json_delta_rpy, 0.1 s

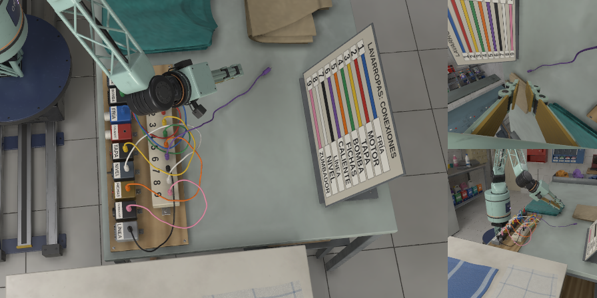R 811 -479 182, 65 44 -63, -72 9 -68, 20. Base. Camera 645 -1233 1686, 7 33 -94, 99 -11 4

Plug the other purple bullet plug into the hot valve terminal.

{"arm": {"position": {"x": 8.4, "y": 6.1, "z": -1.6}, "rotation": {"roll": 3.0, "pitch": 0.9, "yaw": -2.0}}}
